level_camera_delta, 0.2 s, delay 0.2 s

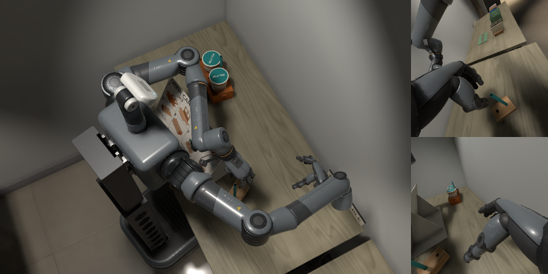R 293 1573 586, -69 70 20, 28 1 96, 96, tips 17 -13 122, 29 104 124, 6 107 125, -18 107 121. L 55 1546 552, -1 100 -1, -80 0 60, 33, tips 17 -22 124, 26 -72 125, 6 -72 125, -15 -72 121. Base. Camera 1792, -4 90 43, 100 4 0

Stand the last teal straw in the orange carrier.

R500501500t500500500i500502499m500500500r500500500 L499530496499514500499t500500500i500500500m500500500r500500500 B500500500
